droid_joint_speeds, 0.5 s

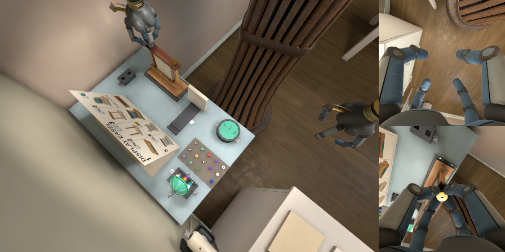R joints 19 90 139 126 -55 -53 62, 222 -565 1060, 0 0 -100, -78 63 0, 21, tips 0 -19 179, 19 -1 179, 1 21 179, -21 1 179. L joints 93 61 -136 129 37 -80 99, 347 307 1014, 0 0 -100, -71 -71 0, 90, tips 0 55 179, 55 0 179, 0 -55 179, -54 0 179. Torso joints 671. Base. Camera 745 -161 1740, -28 -11 -95, -34 94 -1

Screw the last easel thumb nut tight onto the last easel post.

[0.30, 0.22, 0.24, 0.01, 0.06, 0.32, 1.61, 0.97, 0.000, 0.000, 0.000, 0.002, 0.002, 0.000, -0.002, 0.000, 0.000, -0.002, -0.002, -0.001, 0.00, 0.00, 0.01, 0.00, 0.01, 0.00, 0.00, 0.54, 0.000, 0.000, 0.000, 0.000, 0.000, 0.000, 0.000, 0.000, 0.000, 0.000, 0.000, 0.000, -0.002, 0.000, 0.000, 0.000]
